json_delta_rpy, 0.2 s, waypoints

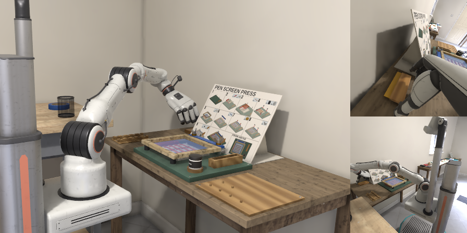R 784 239 47, 38 -4 -93, -7 -100 2, 94, tips 21 -14 175, 21 142 178, 9 62 105, -14 57 94, -31 56 84. Base. Camera -494 -1095 455, 64 74 -20, 76 -65 3

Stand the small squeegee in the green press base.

{"arm": {"position": {"x": 1.5, "y": -4.5, "z": -1.2}, "rotation": {"roll": 0.2, "pitch": -0.7, "yaw": 0.4}, "thumb": {"thumb_x": -0.1, "thumb_y": -0.2, "thumb_z": -0.1}, "index": {"index_x": -0.1, "index_y": 4.9, "index_z": -1.8}, "middle": {"middle_x": 0.0, "middle_y": 0.0, "middle_z": 0.7}, "ring": {"ring_x": 0.0, "ring_y": 0.0, "ring_z": 0.1}, "little": {"little_x": 0.5, "little_y": 0.0, "little_z": -0.1}}, "base": {"forward": 0.1, "left": 0.1, "turn_left": 0.0}}
